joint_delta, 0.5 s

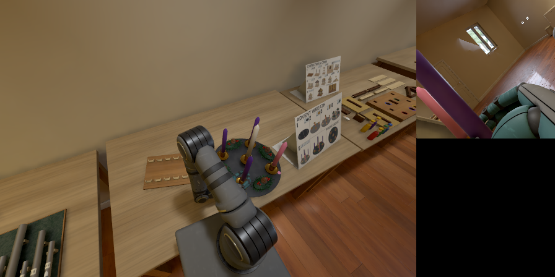R joints -13 59 1 129 109 -88 97, 288 -161 122, 51 -86 -1, -86 -51 2, 16, tips 12 26 104, 17 54 105, 4 54 105. Torso joints 595. Base. Head -22 48. Camera 13 129 765, 62 -25 -74, -37 -93 0

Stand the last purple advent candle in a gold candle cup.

R499535500477500505511485t501517494i500489496m500493497
